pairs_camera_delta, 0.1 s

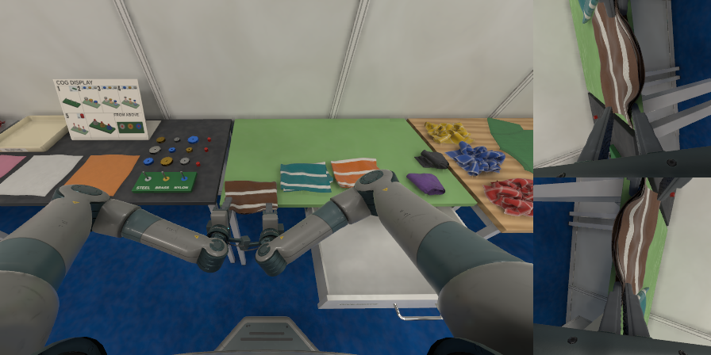R 9 118 779, -1 -41 91, -1 -91 -41, 4. L -148 105 773, 0 -41 91, 1 91 41, 30. Base. Head 0 48. Camera 1472, 0 -67 -75

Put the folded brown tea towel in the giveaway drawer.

R: position x=+0 y=+0 z=+0 rotation rx=-0.3 ry=+0.0 rz=+0.0 grip=-3 | L: position x=+1 y=+2 z=+0 rotation rx=-0.1 ry=-0.3 rz=-0.4 grip=-7 | base forward=+0 left=+0 turn_left=+0.0
